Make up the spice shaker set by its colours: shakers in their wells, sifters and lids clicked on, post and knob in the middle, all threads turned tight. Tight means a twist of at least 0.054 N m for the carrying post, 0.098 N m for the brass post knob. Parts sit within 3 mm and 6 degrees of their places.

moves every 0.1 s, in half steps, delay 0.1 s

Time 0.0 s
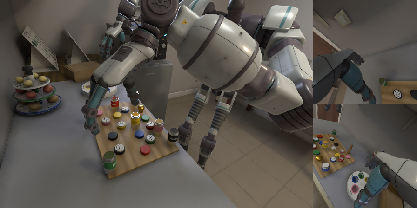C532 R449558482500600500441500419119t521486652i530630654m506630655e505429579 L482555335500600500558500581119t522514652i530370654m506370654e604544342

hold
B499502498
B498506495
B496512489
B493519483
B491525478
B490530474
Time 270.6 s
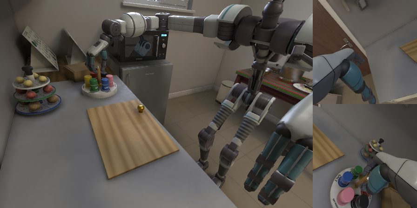C532 R423583477500600501431501428025t521535653i530580654m506580655e516518580 L564555301500600500578500562119t522514652i530370654m506370654e692542308

R499500501499428499500
R499500501499428499500
R499498499499420499500e467538444
R500502500501410499500e458552422
R501504501501400499500
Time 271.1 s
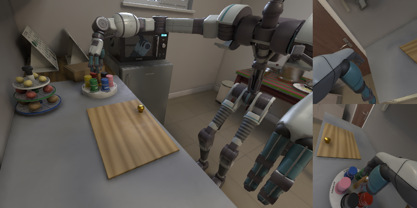C532 R423583477499600500495499400025t521535653i530580654m506580655e511522572 L564555301500600500578500562119t522514652i530370654m506370654e692541308

R499506501501392499500
R497498500500402497500t500502500i500498500m500497500
R500498497503440497500t500504500i500495500m500495500
R501498499504486499500m500495500
R501498501504526499500t500499500i500495500m500495500
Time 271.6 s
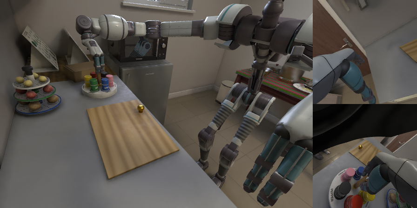C532 R423583477500600499561500421020t521537653i530577655m506577655e500530549 L564556300501600500578500562119t522514652i530370654m506370654e692541308

R503498503501548499500i500495500m500495500e519488553
R501500501500558500500i500495500m500495500
R500500500500566500500t501501500i500499499m500499499
R500502500499580501500t501507499i500496498m500498498
R500500500497592500500t501513497i500493497m500497498
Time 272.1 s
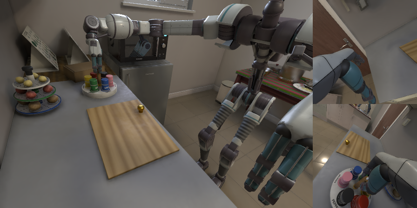C532 R423583477500600501527501404017t521536653i530573655m506572655e505528560 L564555301500600500578500562119t522514652i530370654m506370654e692541308

R501498501496590501500t501515496i499491497m500496498
R500498500497580503500i499490497m500495498
R500498500499574501500
R500498500499572501500
R500498500499572501500
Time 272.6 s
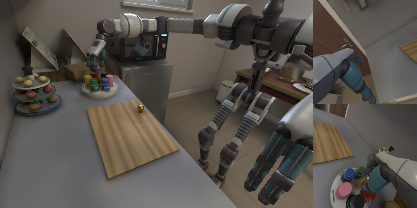C532 R423583477501600501451501413013t521539653i530573654m505572654e514523577 L564555301500600500578500562119t522514652i530370654m506370654e692541308

R500498500499570501500e511482517
R500500500499572501500
R500500500501574501500
R500498500501578501500
R500500500501582501500
